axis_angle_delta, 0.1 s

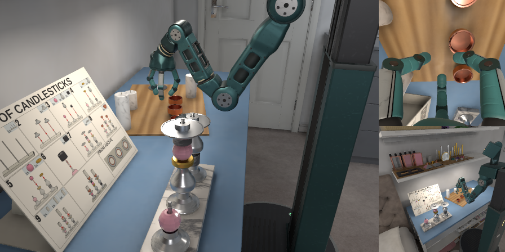R 473 -11 867, 3 0 -100, -95 32 -3, 45, tips 0 -30 153, 27 15 152, -26 15 153. Base. Camera 112 1040 1285, 21 -87 -45, -97 -24 1

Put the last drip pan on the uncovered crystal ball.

position: 2.0 -5.1 0.2; rotation: -0.07 -0.02 -1.00 7.0; gripper: 4.5; thumb: 0.0 0.0 0.0; index: 0.0 0.1 0.0; middle: 0.0 0.0 0.0
base: 0.0 0.0 0.0
